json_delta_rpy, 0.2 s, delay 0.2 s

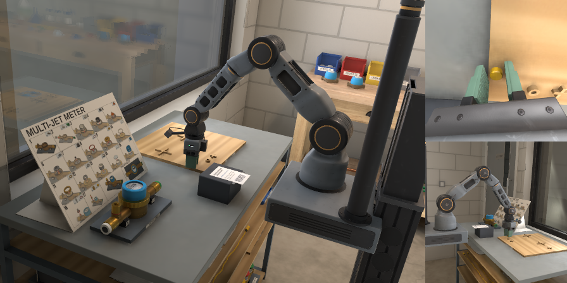R 521 -32 26, 0 0 -100, 24 -97 0, 28. Base. Camera -25 1240 694, 32 -87 -38, -92 -39 10

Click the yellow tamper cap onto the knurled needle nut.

{"arm": {"grip": 0.09}}
